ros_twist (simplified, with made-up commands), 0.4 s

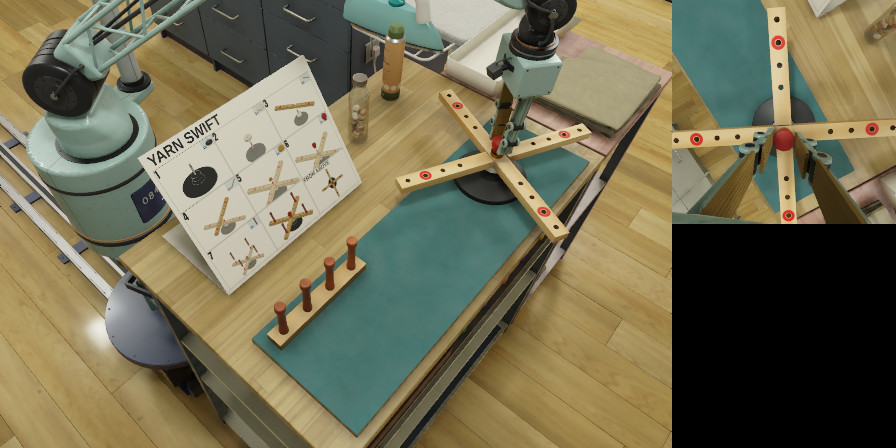R 941 337 152, 0 0 -100, -55 84 0, 40. Base. Camera 950 -652 995, -25 56 -79, 92 40 0

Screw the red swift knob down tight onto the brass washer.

twist: {linear: {x: 0.000, y: 0.000, z: 0.000}, angular: {x: 0.00, y: 0.00, z: 0.00}}
gripper: {position: 0.048}
cmd_vel: {linear: {x: 0.000, y: 0.000}, angular: {z: 0.000}}
